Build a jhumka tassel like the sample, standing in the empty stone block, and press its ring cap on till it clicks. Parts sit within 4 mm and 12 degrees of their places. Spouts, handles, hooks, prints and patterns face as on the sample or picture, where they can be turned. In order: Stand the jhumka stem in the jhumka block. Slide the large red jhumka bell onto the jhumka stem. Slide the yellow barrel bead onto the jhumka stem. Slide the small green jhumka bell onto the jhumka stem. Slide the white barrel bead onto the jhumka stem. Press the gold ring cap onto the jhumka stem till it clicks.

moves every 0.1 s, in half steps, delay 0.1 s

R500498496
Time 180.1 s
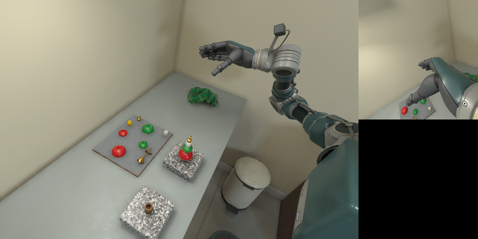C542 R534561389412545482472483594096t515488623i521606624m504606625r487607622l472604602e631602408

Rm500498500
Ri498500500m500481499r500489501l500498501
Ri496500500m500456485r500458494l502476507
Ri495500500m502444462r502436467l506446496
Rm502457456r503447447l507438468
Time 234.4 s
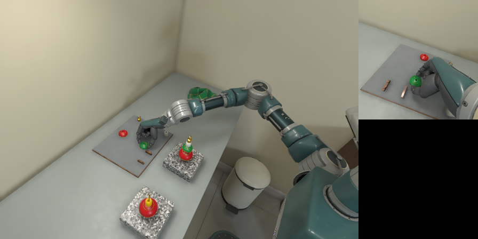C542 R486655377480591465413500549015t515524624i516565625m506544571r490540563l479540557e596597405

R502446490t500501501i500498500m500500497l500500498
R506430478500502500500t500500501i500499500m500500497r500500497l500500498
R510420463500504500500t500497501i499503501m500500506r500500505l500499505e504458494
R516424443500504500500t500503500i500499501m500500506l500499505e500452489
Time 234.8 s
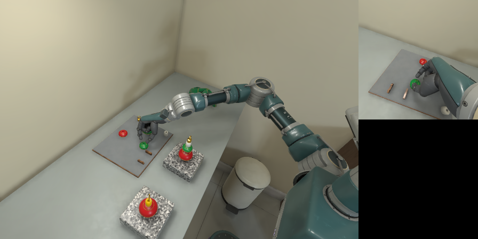C542 R487643374479591465414500550009t515528624i516560624m506544568r490540560l479540554e597590405

R518440436500506500500t500504500
R512470458
Rt500504500i500496500
Rt500503500i500496500
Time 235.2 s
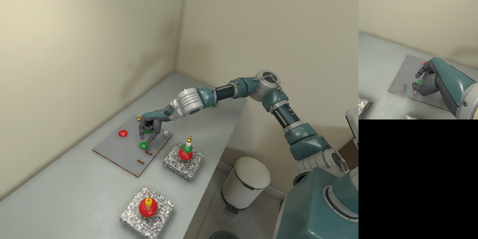C542 R489633365478591466415500553005t515532624i516560625m506544574r490540566l479539559e597585403

R501500497t500503500i500496500
Rt499503500i500495500
Rt499503500i500495500
Rt500503501i501495500
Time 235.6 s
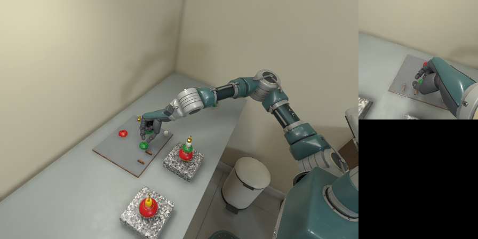C542 R489633365478591465415500553000t515535624i516555626m506544574r490540566l479539559e597585403

Rt500501501i500498500
R499502503t500494500i499510499
R498508512500498500500t500488500i498516500
R499518522500494500500t500484500i498522500
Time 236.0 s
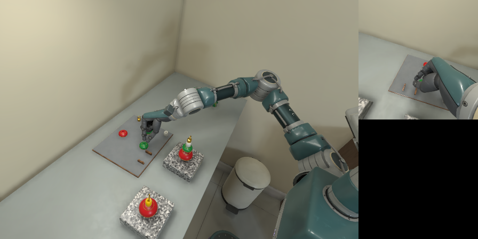C542 R489633365478591465415500553000t515535625i516555626m506544574r490540566l479539559e597585404

R498526531500490500500t500482500i499521500
R498530536500490500500
R497532538502490499500
R497532538500490500500i500502500
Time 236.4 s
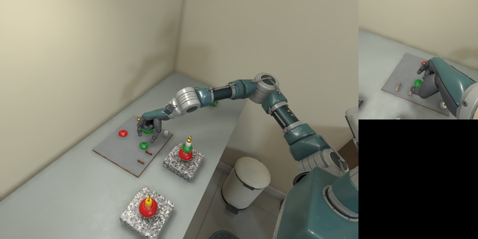C542 R489639373481591464412500547030t515516625i515579625m506544574r490540566l479539559e599591405

R497532538500490500500
R498526531501492502500
R499518522501494502500
R501510513500496500500
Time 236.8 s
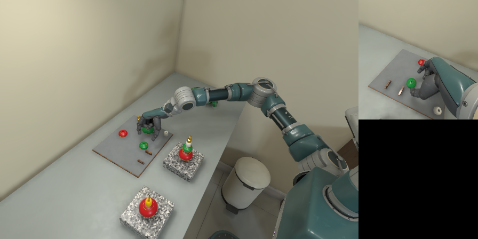C542 R488645380483591463409500541033t515514624i515580626m506544574r490540566l479539559e600596407

R500504504
hold
hold
R501500497
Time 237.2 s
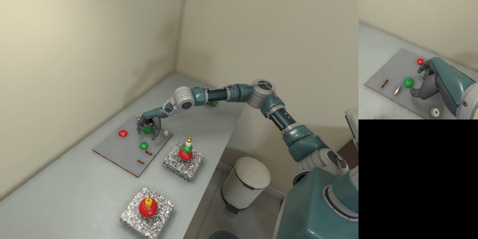C542 R488646382484591462408500540033t515514624i515580626m506544574r490540566l479539559e600596407

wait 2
R500500496
R499506492
R497512488e492498497
R496524482
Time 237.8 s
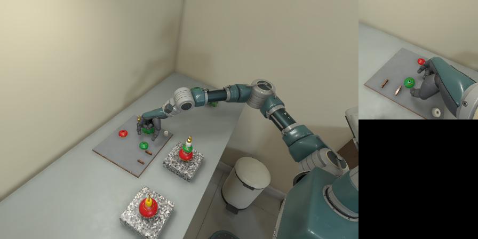C542 R488648381484591462408500540033t515514624i515580626m506544574r490540566l479539559e599596406

R494530476
R495534478
R495528485
R499520492
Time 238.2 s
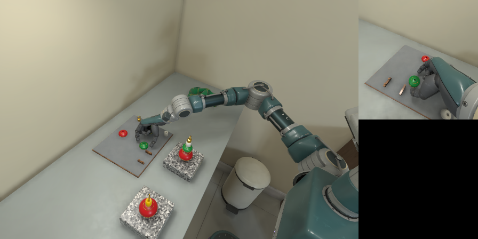C542 R486654377484591462408500540033t515514624i515580626m506544574r490540566l479539559e597598406

R499514494
R500508496
hold
hold
hold
